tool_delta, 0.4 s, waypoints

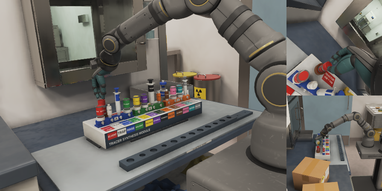R -165 209 867, 0 100 0, -61 0 79, 13, tips 13 26 105, 20 50 106, 6 52 105. Base. Camera 1145, -2 25 97, 100 7 0

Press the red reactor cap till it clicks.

R501500502500500500489t500506500i500496499m500495500 B500500500
